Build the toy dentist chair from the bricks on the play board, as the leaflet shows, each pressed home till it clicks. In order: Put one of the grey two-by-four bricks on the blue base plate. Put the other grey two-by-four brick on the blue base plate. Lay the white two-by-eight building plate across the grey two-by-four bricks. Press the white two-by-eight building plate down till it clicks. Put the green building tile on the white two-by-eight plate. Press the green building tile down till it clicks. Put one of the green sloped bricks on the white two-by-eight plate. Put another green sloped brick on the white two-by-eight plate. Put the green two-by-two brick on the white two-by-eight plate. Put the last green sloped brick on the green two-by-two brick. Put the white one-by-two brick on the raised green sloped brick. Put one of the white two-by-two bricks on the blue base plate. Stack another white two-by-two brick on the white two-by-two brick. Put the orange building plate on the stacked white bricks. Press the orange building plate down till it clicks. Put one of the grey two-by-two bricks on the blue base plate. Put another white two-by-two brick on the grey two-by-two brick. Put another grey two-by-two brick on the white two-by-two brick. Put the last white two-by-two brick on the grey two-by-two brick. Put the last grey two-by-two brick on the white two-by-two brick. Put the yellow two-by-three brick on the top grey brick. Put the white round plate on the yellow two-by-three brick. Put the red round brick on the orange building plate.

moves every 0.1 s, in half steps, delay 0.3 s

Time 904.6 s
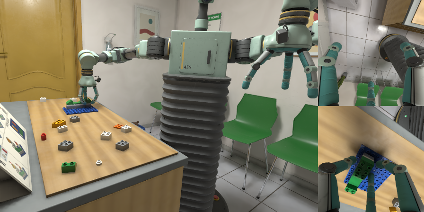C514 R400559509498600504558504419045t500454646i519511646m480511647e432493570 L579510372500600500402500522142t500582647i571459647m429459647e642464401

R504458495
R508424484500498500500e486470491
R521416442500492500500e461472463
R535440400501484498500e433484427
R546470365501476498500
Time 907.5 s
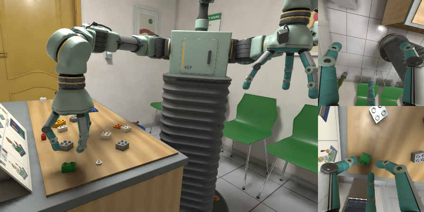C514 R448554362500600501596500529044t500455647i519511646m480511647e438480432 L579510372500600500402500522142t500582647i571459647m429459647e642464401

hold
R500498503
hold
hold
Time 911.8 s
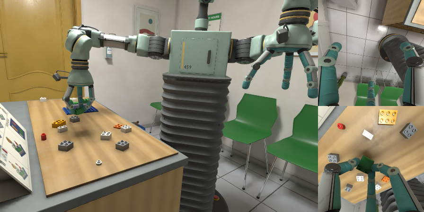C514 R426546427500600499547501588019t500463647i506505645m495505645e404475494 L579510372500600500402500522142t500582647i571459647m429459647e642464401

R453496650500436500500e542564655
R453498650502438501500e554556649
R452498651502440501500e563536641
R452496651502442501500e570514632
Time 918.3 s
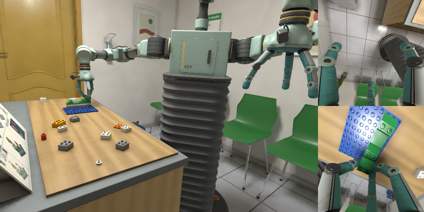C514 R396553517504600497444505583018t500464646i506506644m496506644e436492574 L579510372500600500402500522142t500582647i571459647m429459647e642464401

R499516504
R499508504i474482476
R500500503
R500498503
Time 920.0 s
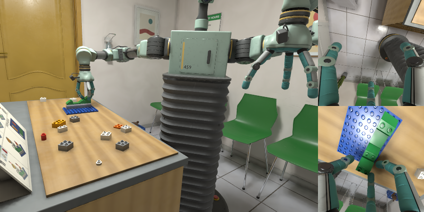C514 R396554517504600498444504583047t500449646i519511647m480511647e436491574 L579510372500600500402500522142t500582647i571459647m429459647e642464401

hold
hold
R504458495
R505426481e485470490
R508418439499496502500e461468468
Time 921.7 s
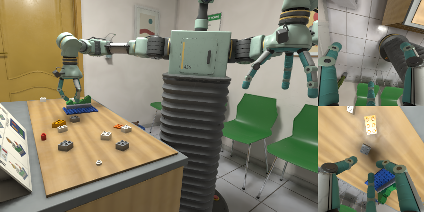C514 R402545456501600500423501564044t500455647i519511647m481511646e407484530 L579510372500600500402500522142t500582647i571459647m429459647e642464401

R515548386499488502500
R511560426499492502500
R507558462
R503542490
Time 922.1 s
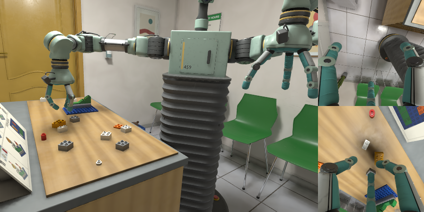C514 R405548430500600500416500554044t500455647i519511647m481511646e403480503 L579510372500600500402500522142t500582647i571459647m429459647e642464401

R502524501
R500508503
hold
R502498501
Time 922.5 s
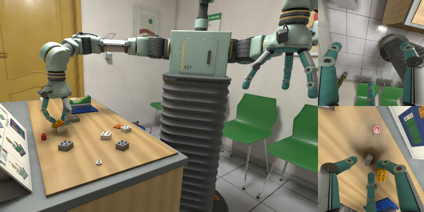C514 R406558423500600500415500552044t500455647i519511647m481511646e404483492 L579510372500600500402500522142t500582647i571459647m429459647e642464401

hold
hold
R503522503t500504500i496498500m503498500
R503544503t500505500i496497500m504498500
R503544503t500505500i496497500m504498500
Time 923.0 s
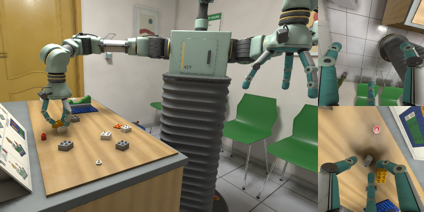C514 R406559423500600500415500552044t500455647i519511647m481511646e404483492 L579510372500600500402500522142t500582647i571459647m429459647e642464401

R502526501t500505500i495497500m504498500
R503506500t500505500i495497500m504498500
Rt500505500i495498500m504497500
Rt500505500i495497500m504497500
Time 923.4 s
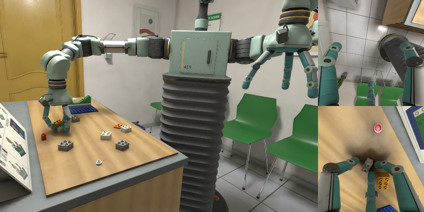C514 R406565423500600500415500552035t500460647i516509647m484510646e404485491 L579510372500600500402500522142t500582647i571459647m429459647e642464401

Rt500505500i495497500m504497500
Rt500505500i495497500m504498500
Rt500505500i495497500m504498500
Rt500505500i495497500m504498500
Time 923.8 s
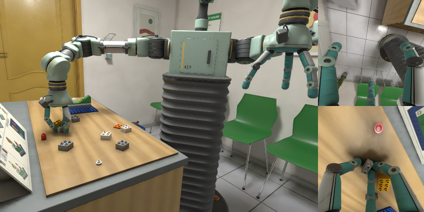C514 R406566423500600500415500552023t500466647i510506647m488507647e404485490 L579510372500600500402500522142t500582647i571459647m429459647e642464401

Rt500506500m504497500
Rt500506500m505497500
R503490503t500501500i496498498m502499499
R502458504t500504498i491495495m507497495
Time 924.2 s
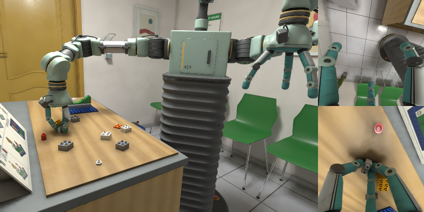C514 R406566423500600500415500552013t500472647i506503648m492505647e404485490 L579510372500600500402500522142t500582647i571459647m429459647e642464401

R501422511500504500500t500509496i486492491m512494492
R499400546500518500500t500512495i483491489m515492490
R498404588500538500500t500511496
R496432628500562500500
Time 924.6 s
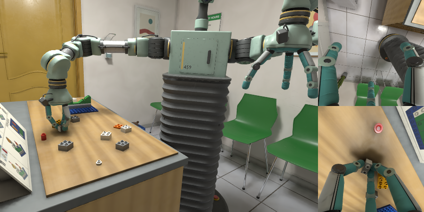C514 R406563423500600500415500552010t500474647i505502648m493503647e404485491 L579510372500600500402500522142t500582647i571459647m429459647e642464401

R495460648500580500500m515493491
R494480650503590500500
R495484643503594500500e526516632
R495486636503596500500e533522625
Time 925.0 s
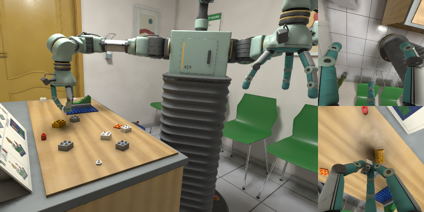C514 R405548438500600499430500572008t500475646i504502647m493503647e403481506 L579510372500600500402500522142t500582647i571459647m429459647e642464401

R496486631500598500500e541528624
R498486630500598500500
R498488630500596500500
R497488634502596501500e562522607
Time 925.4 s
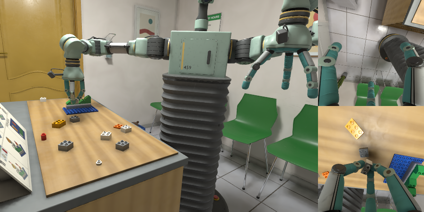C514 R404546463500600500479500598008t500475646i504502647m493503647e407484530 L579510372500600500402500522142t500582647i571459647m429459647e642464401

R496486638502596501500e572524608
R495484643502592501500e582522608
R494484640500582500500e584512597
R497488621500564500500e576506580
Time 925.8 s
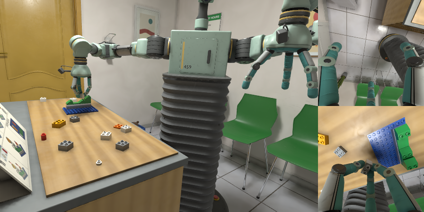C514 R403544485500600500537500593008t500475646i504502647m493503647e417488552 L579510372500600500402500522142t500582647i571459647m429459647e642464401

R497494596503544500500e559500558
R498500566503526500500e538502533
R499504543503514500500
R501510524500506500500
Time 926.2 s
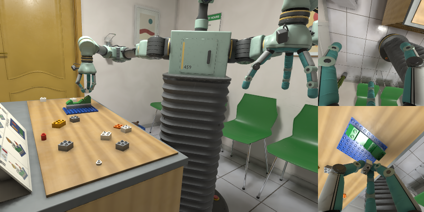C514 R402542508500600500575500566008t500475646i504502647m493503647e432491570 L579510373500600500402500522142t500582647i571459647m429459647e642464401

R501514511
R502514504
R502510501
R502506501
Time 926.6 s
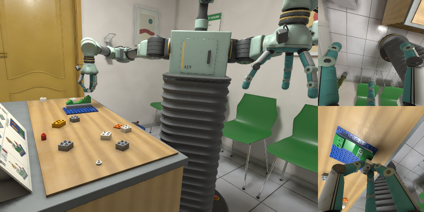C514 R402543516500600501581500559008t500475646i504502647m493503647e438492575 L579510372500600500402500522142t500582647i571459647m429459647e642464401

R502502501
hold
hold
R503502503504504501500
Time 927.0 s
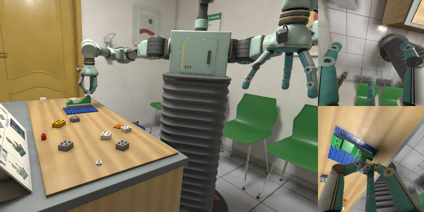C514 R402546516500600501581500559008t500475646i504502647m493503647e438493575 L579510372500600500402500522142t500582647i571459647m429459647e642464401

R503504503509506502500
R503506503
R503504503
R503504503
R502502501500500500500
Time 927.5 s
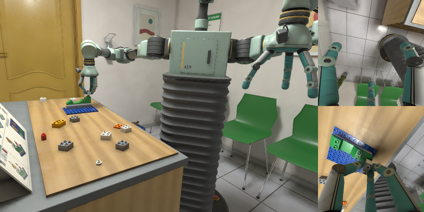C514 R402546516500600503582499557008t500475646i504502647m493503647e438493575 L579510372500600500402500522142t500582647i571459647m429459647e642464401

R502502501
R502502501
hold
hold
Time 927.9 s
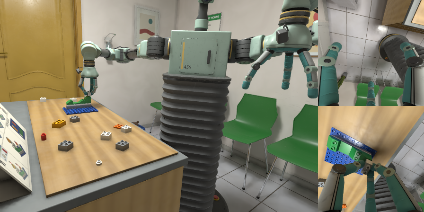C514 R402548516499600505582498557008t500475646i504502647m493503647e437493574 L579510372500600500402500522142t500582647i571459647m429459647e642464401

hold
R502504501t500516493i478488483m521489485
R502508501t500519492i475486480m524487482
R500510503i474486479
R500510503m524487482
R500510503t500518492
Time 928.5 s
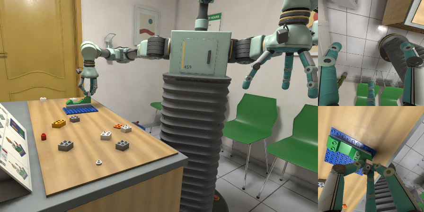C514 R402548516499600505582498557008t500476646i504502647m493503646e437493574 L579510372500600500402500522142t500582647i571459647m429459647e642464401

R502512504
hold
hold
R500504503
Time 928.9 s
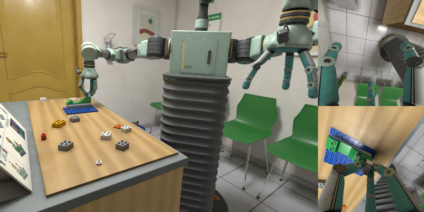C514 R402549516499600505582498557007t500476646i504502647m494502646e437493574 L579510372500600500402500522142t500582647i571459647m429459647e642464401

R502500501
R502498501
hold
hold
hold
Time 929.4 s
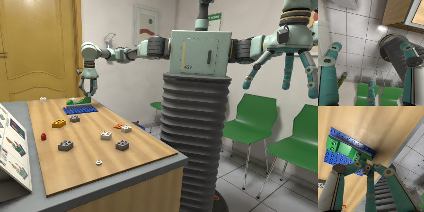C514 R402549516499600505582498557007t500476646i504502647m494502646e437493574 L579510372500600500402500522142t500582647i571459647m429459647e642464401

Rt500489500i505503500m495504500
Rt500490499
hold
Rt500488500i505503500m495504500
Rt500486501i505503500m495503500
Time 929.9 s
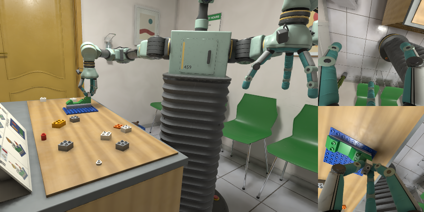C514 R402549516499600505582498557011t500473646i505503647m492503646e437493574 L579510372500600500402500522142t500582647i571459647m429459647e642464401

Rt500489501i505503500m494503500
Rt500495501i505503500m493504501
Ri505503500
Ri505503499
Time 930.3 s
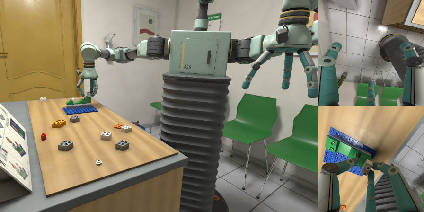C514 R402549516500600505582498557031t500457646i511506647m486508646e437493574 L579510372500600500402500522142t500582647i571459647m429459647e642464401

Ri506504500
hold
hold
hold
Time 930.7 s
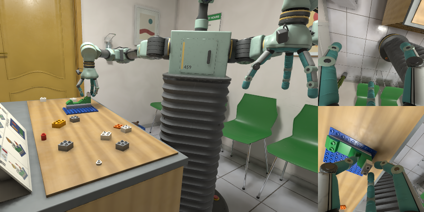C514 R402549516500600505582498557041t500455646i516509646m481511647e437493574 L579510372500600500402500522142t500582647i571459647m429459647e642464401

R491468511e499488502
R476442527500496500500e501468506
R445444555498486499500e505460509
R417470580497474497500e506464508
R396498599497462497500e502470504
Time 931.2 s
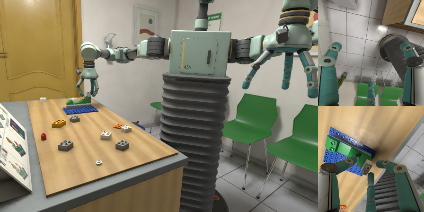C514 R401548516499600505582498557044t500455647i520512647m480511647e437493574 L579510372500600500402500522142t500582647i571459647m429459647e642464401

R389512605496454499500e493474497
R387520607494450501500e480480486
R391518602496452502500e472490477
R403532591496460502500
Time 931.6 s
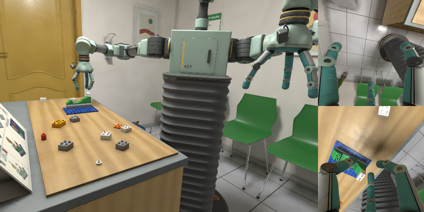C514 R389541528500600503575498567044t500455647i520512647m480511647e438486576 L579509372500600500402500521142t500582647i571459647m429459647e642463401

R422552573499470502500
R451564548499482502500
R475560524500490503500
R494544508
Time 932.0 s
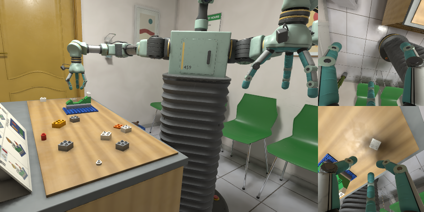C514 R370546546501600500554499584044t500455647i520512647m480511647e434484573 L579509372500600500402500522142t500582647i571459647m429459647e642463401

R500524503
R503508500
hold
hold
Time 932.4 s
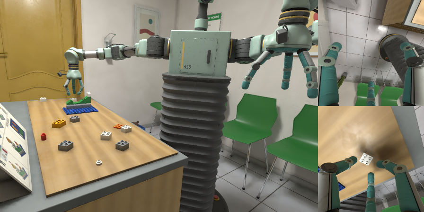C514 R363556552500600500546500589044t500455647i520512647m480511647e431489569 L579510372500600500402500522142t500582647i571459647m429459647e642464401

R502498501
hold
R503502503t500504500i496498500m504498500
R503522503t500505500i496497500m505497500
R504544501500502500500t500505500i496497500m505497500e498536493
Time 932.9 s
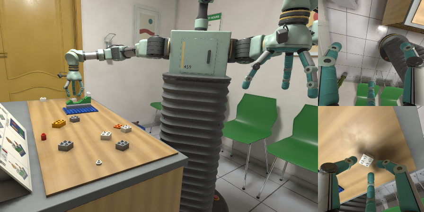C514 R363558552500600500546500589044t500455647i520512647m480511647e431489569 L579510372500600500402500522142t500582647i571459647m429459647e642464401

R503542500t500505500i496497500m505497500
R502524501t500505500i495497500m505497500
R502506501t500505500m505497500
Rt500500499i495497500m506497499
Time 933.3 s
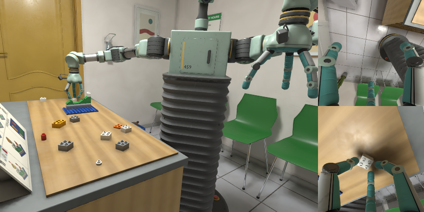C514 R363563552500600500547500588035t500460647i516509647m485509647e431492569 L579510372500600500402500522142t500582647i571459647m429459647e642464401

Rt500499500i499500500m506496499
Rm506496499
Rm506496499
Rt500502500i496498499m503497498
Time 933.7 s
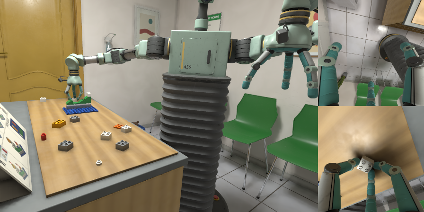C514 R363565551500600500547500588027t500461646i512507647m490507648e431494568 L579510372500600500402500522142t500582647i571459647m429459647e642464401

Rt500507498i491494495m507494494
Rt500512497i486492492m512492491
Rt500513497i488493492m512491491
R503490500
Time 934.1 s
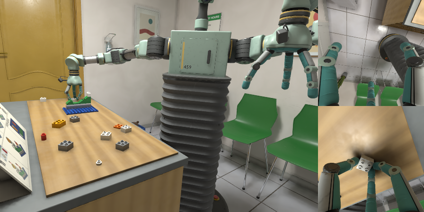C514 R363565552500600500547500588024t500460647i510506647m494505647e431494568 L579510372500600500402500522142t500582647i571459647m429459647e642464401

R506460492
R514430480500502500500
R534420442500508500500
R554432405500518500500e505476509
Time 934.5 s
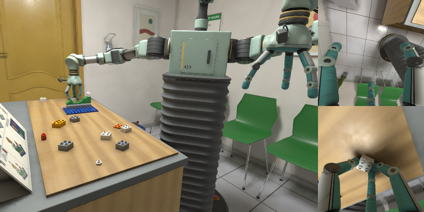C514 R363564551500600500547500588020t500462646i507504645m495505646e431494568 L579510372500600500402500522142t500582647i571459647m429459647e642464401

R568452375500526500500e505498504
R573466363498532499500e490512490
R575474360498534499500e479516478
R575478360498536499500e470516468
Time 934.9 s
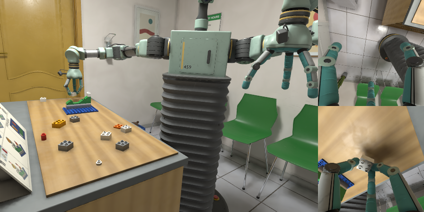C514 R369553540500600501552500585020t500462646i507504645m495505646e432488571 L579510372500600500402500522142t500582647i571459647m429459647e642464401

R575476360500536500500e463516460
R575478363498536499500e453516444
R569496373498530499500e454522442
R560518391498524499500e457524439
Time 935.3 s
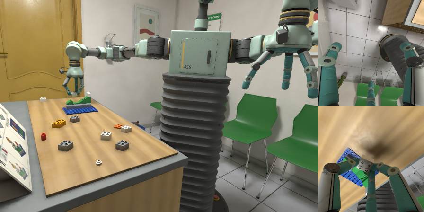C514 R381548516500600500568500573019t500462646i507504645m495505646e430490568 L579510372500600500402500522142t500582647i571459647m429459647e642464401

R542542426498516499500e471526456
R524552461e486526473
R510550488e498524490
R503538500500500500500e499518494
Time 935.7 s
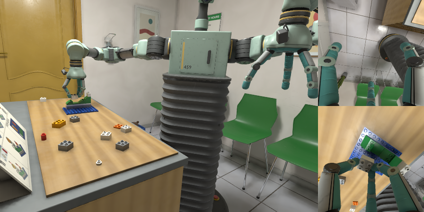C514 R393549494500600500580500560019t500462646i507504645m495505646e423494559 L579510372500600500402500522142t500582647i571459647m429459647e642464401

R503528503
R502520501
R502514501
R502510501
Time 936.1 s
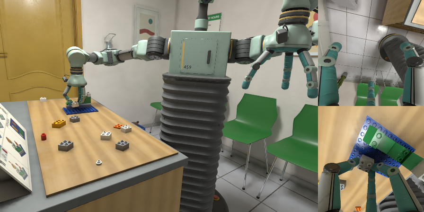C514 R394558491500600500581500558019t500462646i507504645m495505646e421498556 L579510372500600500402500522142t500582647i571459647m429459647e642464401

R503506503
hold
R502500501
R502498501
